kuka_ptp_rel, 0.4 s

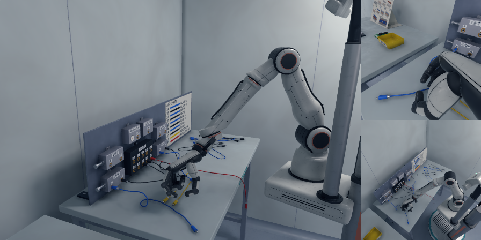R joints -42 21 122 -74 -31 108, 376 504 909, -37 39 -84, 73 69 0, 12, tips 24 43 154, 24 91 157, 9 62 105, -14 57 93, -30 55 85. Torso joints 517. Base. Camera -225 1230 1471, 62 -74 -26, -77 -64 1

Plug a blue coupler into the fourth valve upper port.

PTP_REL {A1 -4.03, A2 4.07, A3 -6.79, A4 -13.12, A5 -7.74, A6 5.75}
GRIP(12.1)
